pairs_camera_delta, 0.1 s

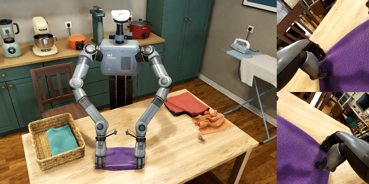R -221 436 1445, -4 86 51, 1 51 -86, 44, tips 17 16 124, 26 77 125, 6 77 125, -15 78 121. L -6 443 1453, -3 85 52, 0 -52 85, 45, tips 17 -16 123, 26 -77 125, 6 -77 125, -15 -78 121. Base. Camera 1915, 3 -85 -53

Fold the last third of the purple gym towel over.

R: position x=-1 y=+3 z=+3 rotation rx=+0.6 ry=+0.1 rz=+0.2 grip=+1 thumb thumb_x=+0 thumb_y=+0 thumb_z=+0 index index_x=+0 index_y=+0 index_z=+0 middle middle_x=+0 middle_y=+0 middle_z=+0 ring ring_x=+0 ring_y=+0 ring_z=+0 | L: position x=+1 y=-5 z=-3 rotation rx=+0.0 ry=+0.0 rz=-0.1 grip=-1 thumb thumb_x=+0 thumb_y=+0 thumb_z=+0 index index_x=+0 index_y=+1 index_z=+0 middle middle_x=+0 middle_y=+0 middle_z=+0 ring ring_x=+0 ring_y=+0 ring_z=+0 | base forward=+0 left=+0 turn_left=+0.0
